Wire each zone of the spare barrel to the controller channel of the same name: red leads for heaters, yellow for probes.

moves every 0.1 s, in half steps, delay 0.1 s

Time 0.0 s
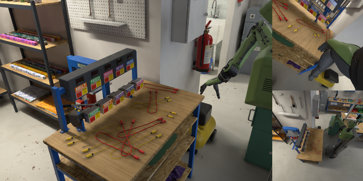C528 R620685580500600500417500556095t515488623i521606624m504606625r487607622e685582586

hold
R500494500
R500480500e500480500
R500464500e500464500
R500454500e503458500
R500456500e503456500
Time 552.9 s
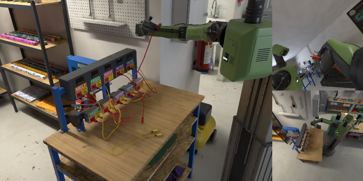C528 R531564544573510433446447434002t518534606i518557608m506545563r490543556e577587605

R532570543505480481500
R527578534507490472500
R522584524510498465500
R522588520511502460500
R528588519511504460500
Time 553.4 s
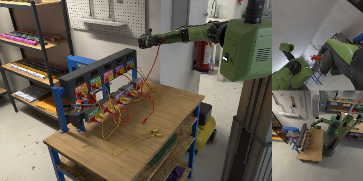C528 R539585555583494445446464423002t518534606i518557608m506545563r490543556e582589606

R531586519512506461500
R530584521515508461500
R530584523516512460500
R532584525520514462500
R532582527521516466500
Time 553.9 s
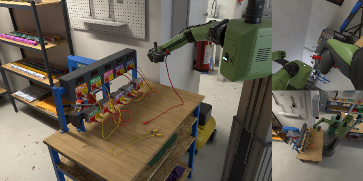C528 R546605560574473439435493425002t518534606i518557608m506545563r490543556e591589608

R531580529522518472500
R531578532522520482500
R533574533526520493500
R533572536528520504500
R533570539530518513500
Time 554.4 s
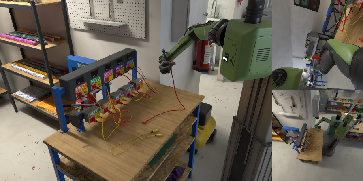C528 R554628569552471420424525441002t518534606i518557608m506545563r490543556e597587610

R528568542534516519500
R524566544538514522500
R516566548539514525500
R509564550538514522500
R509566553538514520500
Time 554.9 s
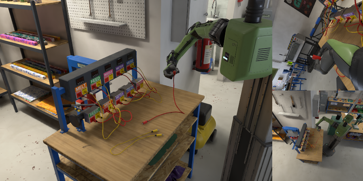C528 R560648580541506409411527462002t518534606i518557608m506545563r490543556e600585610

R511566554538514517500
R514564557537516514500
R517560556537514514500
R515560555539512515500
R511558554542508515500
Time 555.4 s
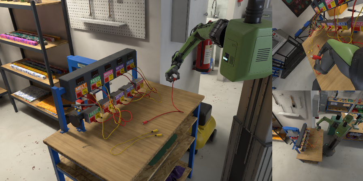C528 R563666595525542413404522483002t518534606i518557608m506545563r490543556e605587610

R505552552543502516500
R496548548545494520500
R490542545545490520500
R487536546546488519500
R483530548545486517500
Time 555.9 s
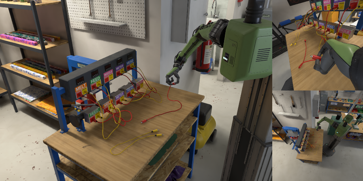C528 R563681609515575436401510489002t518534606i518557608m506545563r490543556e607589610

R481524546543482516500
R478518541537482514500
R477512536531484512500
R486506522518492506500
hold
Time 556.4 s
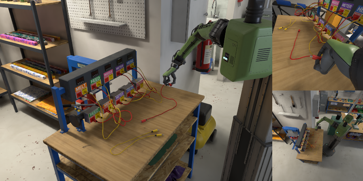C528 R558688622510594468403502477002t518534606i518557608m506545563r490543556e605587610

R501500498502500501500
R501500498
hold
R495500503501502498500
R471504518508514499500
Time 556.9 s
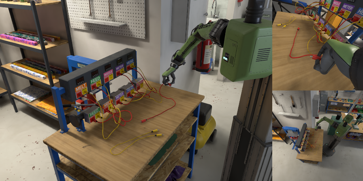C528 R557688623509595471403502475002t518534606i518557608m506545563r490543556e605587610

R446508534517528501500
R431508545520538503500
R428506550522544504500
R432504548522546507500
R440502544518548509500
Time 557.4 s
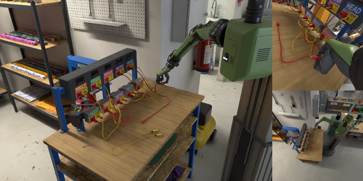C528 R546689631503598481400503497002t518534606i518557608m506545563r490543556e602588610

R449504539515550510500
R460504532511550511500
R467508525509548512500
R475510519509550512500
R480510512506550512500
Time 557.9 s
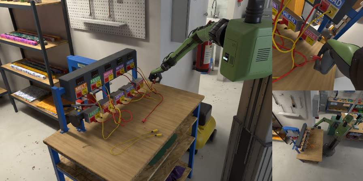C528 R531690642489599497411492544002t518534606i518557608m506545563r490543556e602593608

R484510508503550512500
R488510506503550512500
R491510505503550512500
R490508503500548513500
R493508499500548513500
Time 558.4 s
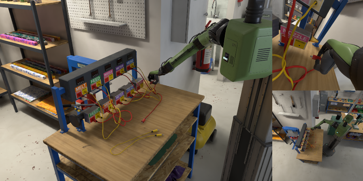C528 R527693645479598508441481578002t518534606i518557608m506545563r490543556e604602605

R496504499500550513500
R497502500501550511500
R499500502501548511500
R502498501500546510500
R501496496500544510500
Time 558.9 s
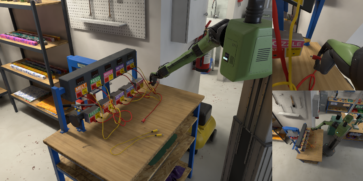C528 R526694645474595518483477596002t518534606i518557608m506545563r490543556e602613599

R501496493501542508500
R499494489499540507500
R497496488499534507500
R499494489501530506500
R502496491499528504500
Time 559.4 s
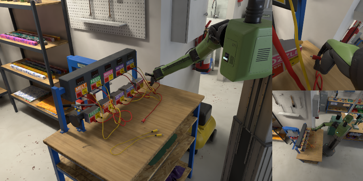C528 R525693644475593527521478595002t518534606i518557608m506545563r490543556e597620594

R502496491500526503500
R503496490500524503500
R501496488500524503500
R497498485499522502500
R487500477495522503500
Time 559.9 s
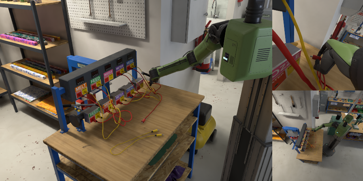C528 R526692641479592532543480588002t518534606i518557608m506545563r490543556e592623590

R478504470493520505500
R473506466491516505500
R468508463491514505500
R468506463491512505500t503522486i505478485
R467506461491508505500
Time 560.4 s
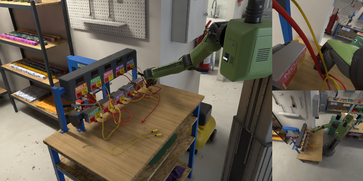C528 R520694633480594529558487580002t518534606i518557608m506545563r490543556e583627583

R468506460491506505500
R468504460492506507500
R469504458492506507500
R472504461492504507500
R483502474
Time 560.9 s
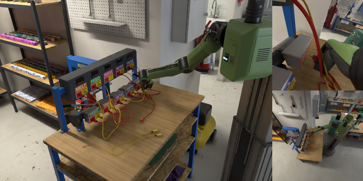C528 R513695624477594524564496577002t518534606i518557608m506545563r490543556e576630577

hold
hold
hold
hold
hold
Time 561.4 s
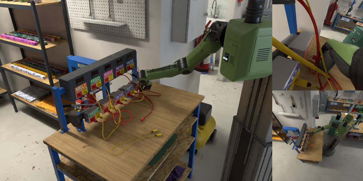C528 R510695619475595521565500576002t518534606i518557608m506545563r490543556e575630576

R493500505500502503500
R487500507501502506500
R487498507501502506500
R489498507500500503500
R492498507499500502500
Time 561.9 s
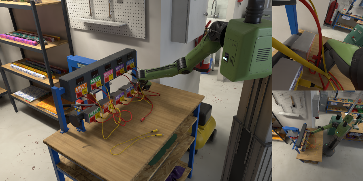C528 R508696620473594521565502576002t518534606i518557608m506545563r490543556e573630575

R493498505
Rt503521487i505479486
hold
R496500502
hold
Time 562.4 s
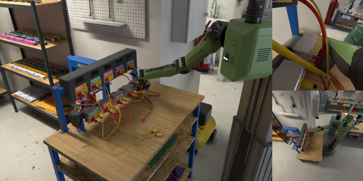C528 R506695621472594520566503575002t517534606i518558608m506545563r490543556e572629575

hold
R495500503
R492500504
R489500504499500502500
R489500504
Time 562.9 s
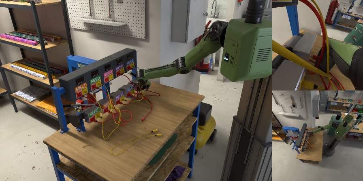C528 R506696622472594520565503576002t517534606i518558608m506545563r490543556e571629575

hold
hold
hold
R486498505
R482498506499500502500
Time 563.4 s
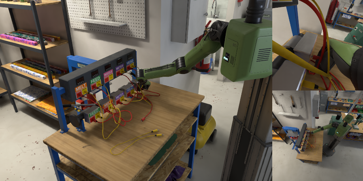C528 R506696622472594520566504575002t517534606i518558608m506545563r490543556e571629575

R479498507
R478498508498498503500
R474498510
R473498512
R480500510497498500500
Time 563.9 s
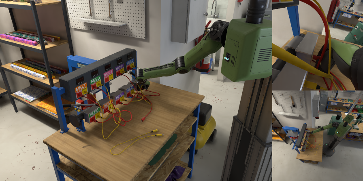C528 R504695623470594519566506575002t516534606i518558608m506545563r490543556e569628574

R481498508
hold
hold
R492500504500498500500t505518490i504481488m500500501r500500501
R499500502503498500500t504508496i502491494m500499505r500499504
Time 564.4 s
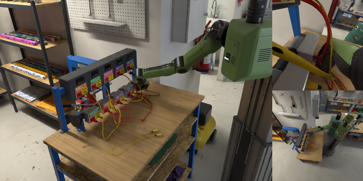C528 R504696623471594519566506575001t515535605i518558608m506545563r490543556e568627574

R499500502t502497500i499505499m500498510r500500507
R500498500t501492502i499509500m500500508r500498509
R505486497502500497500t501490502i499509500m500500502
R512472491505500494500t501492501m500500502
R518468486507500495500t501495500i500502500m500499503
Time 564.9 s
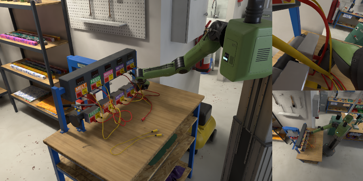C528 R504695622471594520565504576012t517528607i517566608m506544571r490541565e570628575

R524470483507500495500
R528476481507500495500i500499500
R532480482507500495500t500500499
R536478490508498493500t500501499
R540472501510496490500t500502499
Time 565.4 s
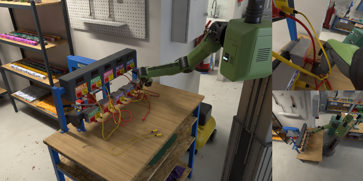C528 R511687619475593526565496576017t518523607i517568607m506543574r490540566e578629579

R540470504510492487500t500502500
R538470497510488487500t500502500
R534474476507482488500
R533480452501474488500
R532484423496464489500t499501500
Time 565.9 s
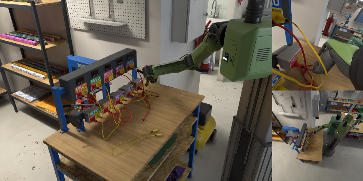C528 R521680617482593532557484581014t518526606i517568607m506543574r490540566e588627585

R529486404490458490500
R519496398485454490500
R504506401481452492500
R485514405478452498500
R475520409476454504500
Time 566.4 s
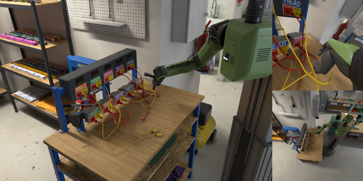C528 R527678593480597515521489597013t517527606i517568607m506543574r490540566e600628587

R469522413479454507500
R470524418481452508500
R471530429484450508500
R473538441489450507500
R473546453492450507500
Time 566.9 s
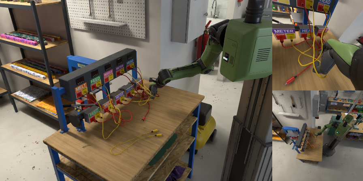C528 R521683573475596491482505598013t517527606i517568607m506543574r490540566e606633581

R474550459495450509500
R474548459497450513500
R473544456498450516500t500499500
R473542456498452522500t501499501
R474538459500456523500
